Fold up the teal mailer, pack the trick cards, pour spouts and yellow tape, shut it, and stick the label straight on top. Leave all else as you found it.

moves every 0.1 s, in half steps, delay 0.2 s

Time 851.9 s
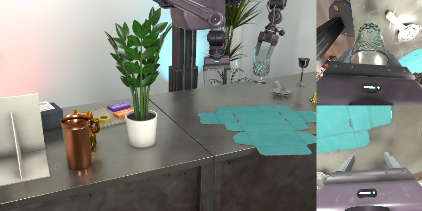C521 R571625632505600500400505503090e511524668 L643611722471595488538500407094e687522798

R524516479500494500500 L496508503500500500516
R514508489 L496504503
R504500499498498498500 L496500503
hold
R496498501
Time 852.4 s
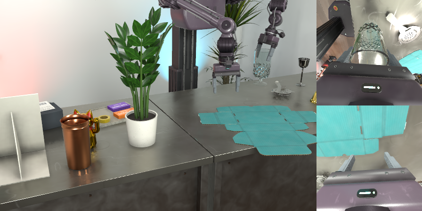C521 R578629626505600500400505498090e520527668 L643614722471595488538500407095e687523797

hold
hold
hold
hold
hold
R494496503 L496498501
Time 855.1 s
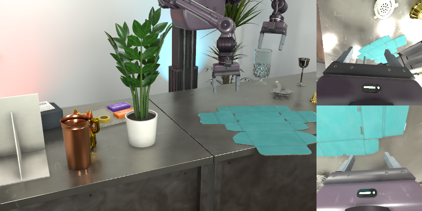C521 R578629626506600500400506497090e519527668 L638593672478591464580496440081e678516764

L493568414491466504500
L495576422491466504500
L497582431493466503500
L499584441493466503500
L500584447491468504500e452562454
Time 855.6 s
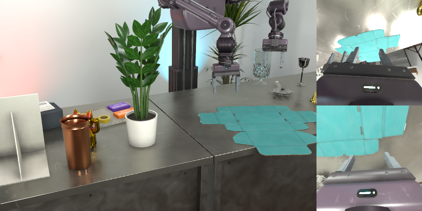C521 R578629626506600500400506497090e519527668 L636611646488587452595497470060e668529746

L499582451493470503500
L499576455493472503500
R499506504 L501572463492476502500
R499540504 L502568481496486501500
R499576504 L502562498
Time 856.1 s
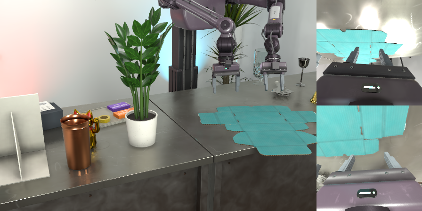C521 R578629626506600500400506497090e519527668 L635634631499583445600500498060e655546735

R501584506 L503550506
R501574504 L503536506
R499552504 L503522506
R499530504 L501514506
R500512502 L501512506
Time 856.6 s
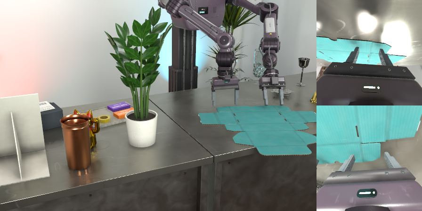C521 R578648626505600500400505497090e524539669 L635648629501583444600500502060e649554734

L501514506
R499510504 L499514506502500500500
hold
hold
R515506501502502498500
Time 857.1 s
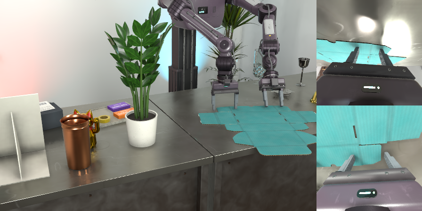C521 R578650626504600499400504497090e526540669 L635648629501582443600500502060e648555734

R526504499 L501512506
R527500501
R518496501
R508490500500500488500
R509478502500500480500
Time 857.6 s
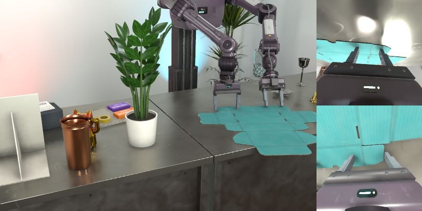C521 R580650626503600500400503498091e530541670 L635648629501582443600500502060e648555734

R511464502501500471500
R515454503500500469494
R523450504500500480500
R535452503500498490479
R548462505e526482499
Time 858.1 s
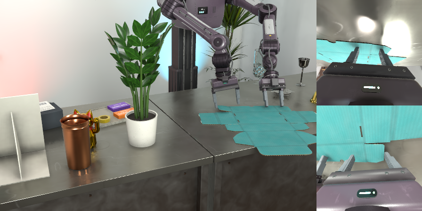C521 R581643626522598500402522499091e514537668 L636648629502582443600500502060e649555734

R560478507501498496473 Le484502491
R558500507 L493512505
R550524507501500496478
R534546506
R522558506
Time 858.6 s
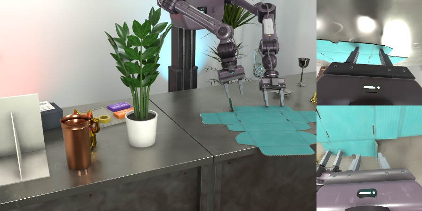C521 R592633626523597500403523498042e523534668 L636648629501582443600500503060e648554733

R505564505
R518536501
R513526504
R507520505
R502512502
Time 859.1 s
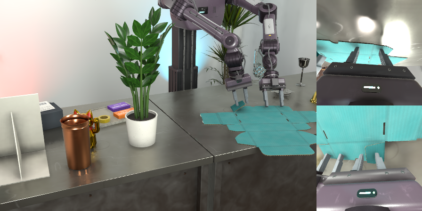C521 R598645626524597501403524499035e531542670 L636648629502582443600500503060e648554734

hold
hold
R498496500
R486476501499500504500
R472460501500500508497
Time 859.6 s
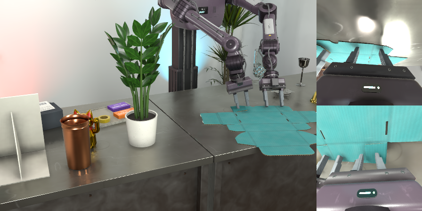C521 R599647626524597500403524499035e531543670 L636648629502582443600500503060e648554734

R455472501499500518500
R445496500501500526489
R447518500501500526500
R453532501501500524500
R472524501499500515500
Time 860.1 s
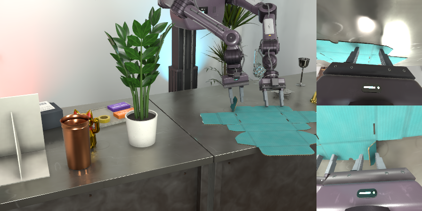C521 R588642626509600500400509499029e532538670 L636648629502582443600500503060e648554734

hold
hold
R498498502500500500476
hold
R496500501500500502500
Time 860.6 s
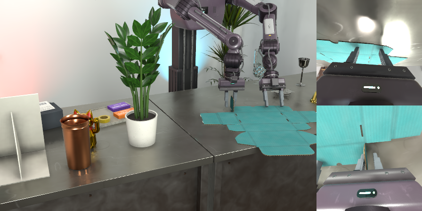C521 R584646626500600499400500499017e534539671 L636648629502582443600500503060e648554734

hold
hold
hold
L503488506
R491500504500502502500 L505462507
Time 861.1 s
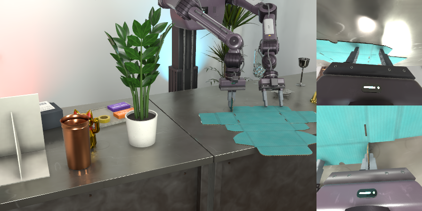C521 R585646626501600499400501498002e535539671 L635648629501582443600500502060e648554733

R498500523500510502500 L509436506
R507498546500518500500 L515428515
R515496564500526500500 L520414519e535450512
R518496572500534500500 L525402522502502500500e536442516
R527498576500540500500 L529392523506514497500e532434518
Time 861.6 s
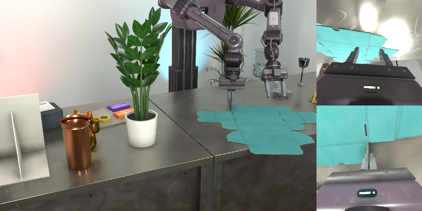C521 R585646633500600499401500511002e530538670 L638632631501583444600500502060e658544737

R531498577502544500500e509512502 L530386529511530494500e526428519
R537498574502548500500e513522506 L531386545517546493500e523422524
R540500572500554500500 L529394568521556492538e522422530
R545498563500558500500 L525418595520558490500e526430542
R547498554500560500500 L519440617520560490540
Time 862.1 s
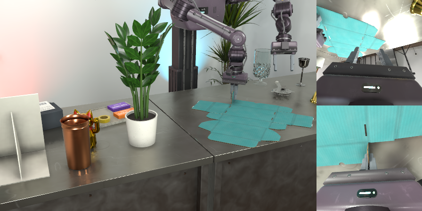C521 R595646653500600500416500554002e531542670 L647602642490589455595496470060e668523746

R548500540500562500500 L515466628520558490540
R548498525500564498500 L510482626520556490540
R541498510500566498500 L508490617521552492540
R534500495500568500500 L506490605519546492540e506468531
R525500481500568500500 L504492593515540493540
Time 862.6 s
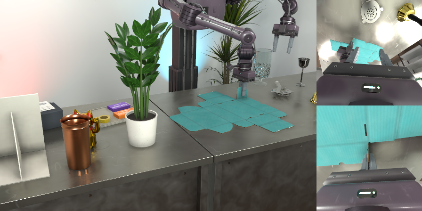C521 R608646663500600500463500593002e540549674 L651593674481596479567497425060e676511762

R516498468500568498500 L501494577513534493538
R504498458500566498500 L499496545509520496500
R492498451500566500500 L497498515
R479500445500564500500
R468498441498562500500
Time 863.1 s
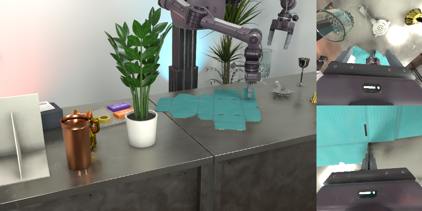C521 R612646653500600500527500596002e547552678 L651591690482598493547502412101e677506768

R458498443498558500500
R453498446500554500500
R447498449500550500500
R445498456500546500500
R446498462498542500500
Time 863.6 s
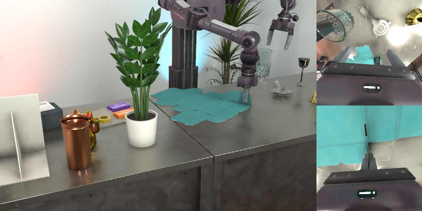C521 R602646636499600501574500567002e545553678 L651591690482598493547502412110e677506768

R447498468498538500500
R452496475500530500500
R462498483500522500528
R478498494500514500500
hold
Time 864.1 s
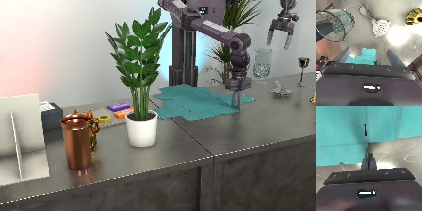C521 R590646627499600500592500540002e539554675 L651591690482598493547502412110e677506768

R495496505
hold
hold
R497498505
hold
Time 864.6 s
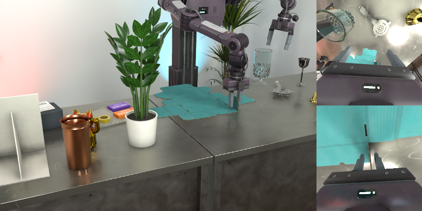C521 R589646627499600500593500538030e538554675 L651591690482598493547502412110e677506768

hold
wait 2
R495496507
hold
R495498507
hold
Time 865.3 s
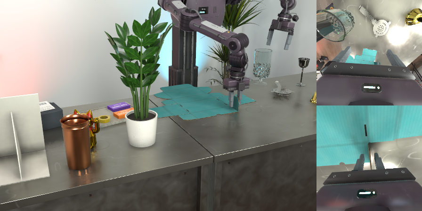C521 R589646627499600500593501538030e538554675 L651591690482598493547502412110e677506768

hold
hold
R497460505
R496422509500494498540
R492410520495472497540
R488416535493448495540e433460478
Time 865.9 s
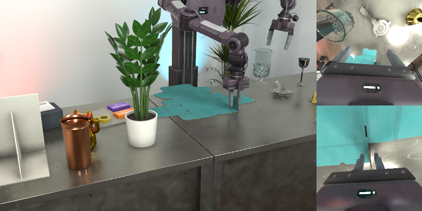C521 R589640627500600500592500538030e533551672 L652592690482598493547502412110e677506768

R485442558493436493540e425460482
R479476583493434493540
R477496602491430494540
R477498614490420492530e425482502
R473500625490412492500e427462504
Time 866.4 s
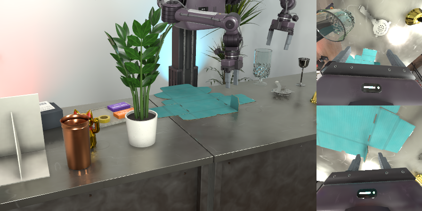C521 R585625642507600494561501580067e509545669 L651591690482598493547502412110e677506768

R473500632490410492500e436476508
R474500629490412492500e443494511
R475500621490416492500e456502513
R475500613490428492500e466506513
R479500602495456495500e483504505
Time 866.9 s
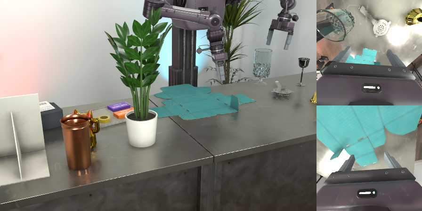C521 R578625676520598494483509598090e492540671 L651591690482598493547502412110e677506767

R484500585500482498500
R491500549
hold
R498498502500500500500
R498498500
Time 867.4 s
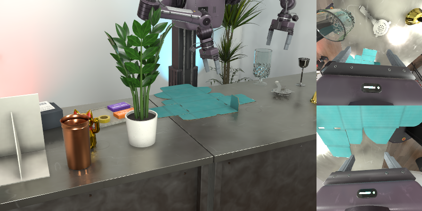C521 R574625697525597497456514589090e490541672 L651591690482598493547502412110e677506767

B500499500
B498493498
B494482495
B490470492
B487460489
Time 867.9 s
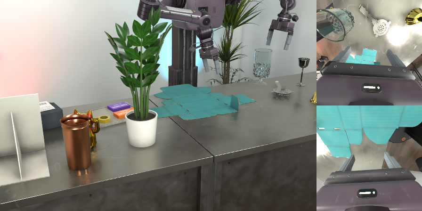C521 R572625696524597497456513589090e485541672 L650592689482598493546503411110e673506766

B485452487
B483447486
B482444485
B482445485
B483448486
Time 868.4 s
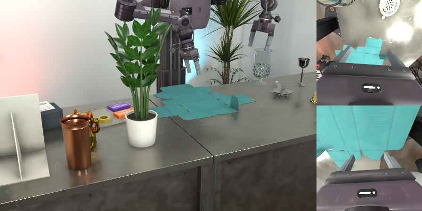C521 R540625691525597496460514591090e452541671 L618591680482598494542502409110e644506755

B484454488
B487461490
B490471492
B494482495
hold
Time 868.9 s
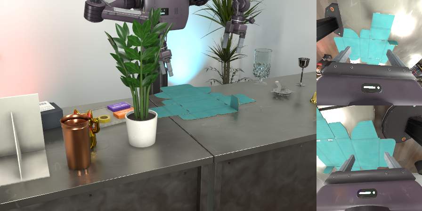C521 R509625687525597495465514593090e422541671 L585591673482598495538502407110e618506747

hold
hold
hold
hold
hold
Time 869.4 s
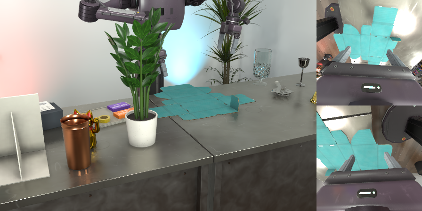C521 R507625687524597495465513593090e421541671 L584592672481598495538503407110e616506747

hold
R500500502
hold
hold
R515506534493502493500 L483536507
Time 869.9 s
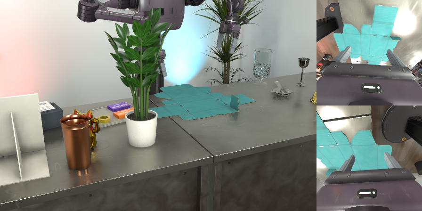C521 R506625687524597495465514593090e420541671 L582591672482598495537502407110e616506747

R527514568485506487500 L461574512
R535524587478508482500 L448602516
R539530588478508480500 L444612515e490550461
R528536562482506483500 L452602513
R514542530487504486500e502526508 L460582512
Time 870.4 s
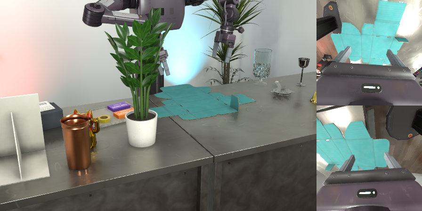C521 R512630701534592482472528592090e432552669 L574609674482598495537503407110e616515741

R502546512488504490500e501494496 L461572512
R497554505491502494500e530474484 L460576512
R498566500e551474482 L459580510
R501558494e546484487 L473580507
R501538496 L491576504
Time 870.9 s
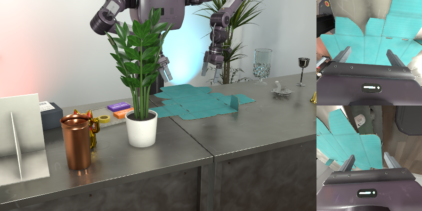C521 R515643708541586471478540589090e440553668 L563633677482598495537503407110e612528732

R498520500 L499558504
L499534504
L498518502
L498512502
L500516502
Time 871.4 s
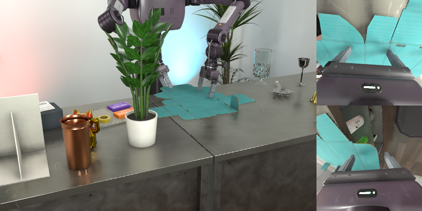C521 R515651707542586471478540589090e445552667 L560649678482598495537502407109e609536730

L500518502
L500518502
hold
hold
hold
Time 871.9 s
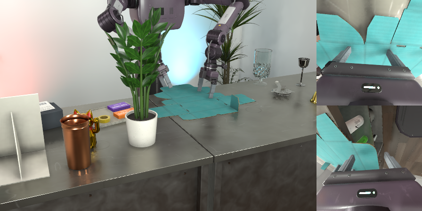C521 R515651708542586471478540589090e445552667 L560649677482598493538500407109e609536730

hold
R502500498
R503500493
R501500494
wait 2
R505500485e482504503
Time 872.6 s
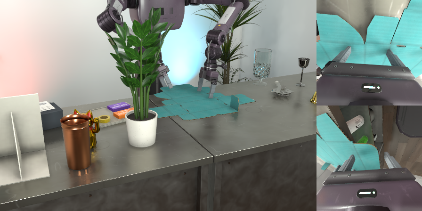C521 R515651707542586471478540589090e444552667 L560649677482598493538500407109e609536730

R509498474e463510507
R502486481e453510511
R496470491e450508514
R499460494502500500500
R504454491504498501500
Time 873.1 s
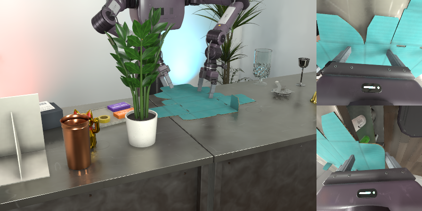C521 R516648703542586471478540589090e435554669 L560649677482598493538500407109e609536730

R512452479511496504500
R517454464517496505480
R519464451518496507500
R518478448514496508460
R518496456509498504500
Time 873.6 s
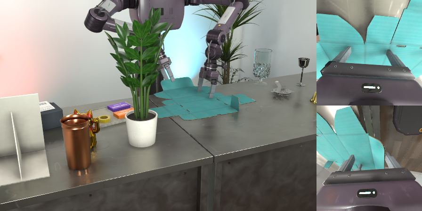C521 R518636697539591484472528592091e429551670 L560649677482598494539501408109e609537729

R517514462504500501460
R514528469502502500473e510502498
R511536473500502500500
R510540476
R508542480
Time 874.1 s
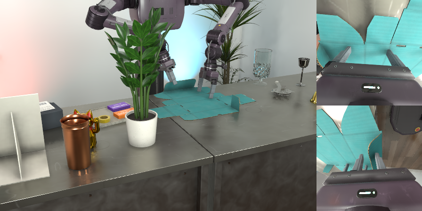C521 R522640688537592489471523593035e430550669 L560649677482598493539500408109e609536730

R506536487
R503528493
R502516498
hold
hold
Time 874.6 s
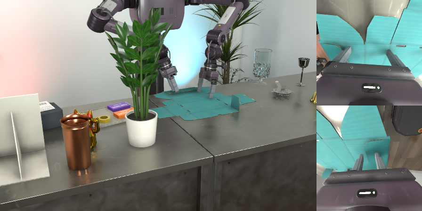C521 R524646685537592489471523593035e432553670 L560649677482598493539500408109e609536730

R500506500498500500515
R498480502
R497450507500500500540
R494428513507498503540e496460491
R491424518511492506535
R485450509503476507500
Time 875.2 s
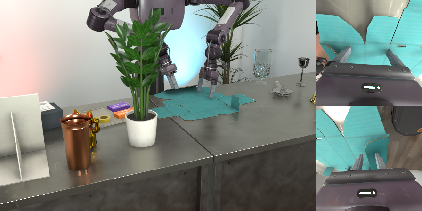C521 R523639686537592490470522593052e430548669 L560649677482598493539500408109e609536730

R479484496496458509508
R471498487492442510500
R466500482490432512508
R464498481488424512500e502466498
R460500481487418515500
